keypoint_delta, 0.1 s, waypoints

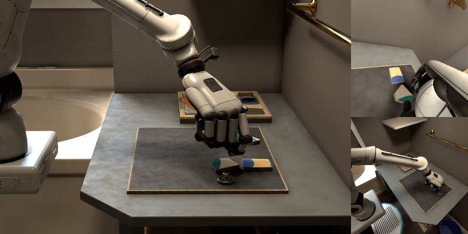R 107 487 1195, 0 100 1, 67 1 -75, 27, tips 23 33 155, 23 100 157, 9 62 105, -14 57 93, -31 55 85. Base. Camera 535, 0 32 95, 100 0 0

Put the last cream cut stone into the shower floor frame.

R501508494504501494497499500t500500500i500500500m500500499r500501500l500500500 B500500500
